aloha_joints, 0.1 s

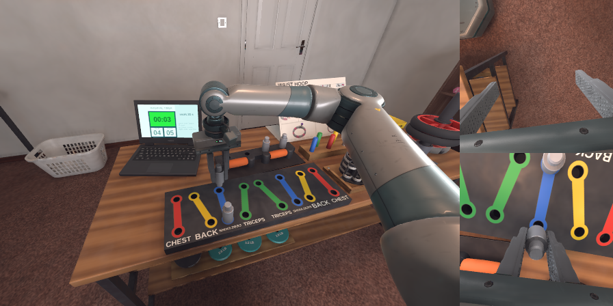R joints 98 30 -88 108 98 -94 76, 556 -101 94, 0 -1 -100, -5 100 -1, 31. L joints 12 111 2 108 114 -97 17, 401 571 223, 0 0 -100, 0 100 0, 128. Torso joints 500. Base. Head -15 36. Camera 138 -21 500, 78 -22 -59, -27 -96 0
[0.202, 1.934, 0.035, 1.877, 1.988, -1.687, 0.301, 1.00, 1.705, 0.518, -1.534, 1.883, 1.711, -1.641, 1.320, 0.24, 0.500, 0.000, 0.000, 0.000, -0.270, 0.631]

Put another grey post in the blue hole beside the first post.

[0.204, 1.933, 0.034, 1.878, 1.988, -1.688, 0.301, 1.00, 1.692, 0.519, -1.537, 1.892, 1.700, -1.630, 1.328, 0.16, 0.500, 0.000, 0.000, 0.000, -0.269, 0.631]
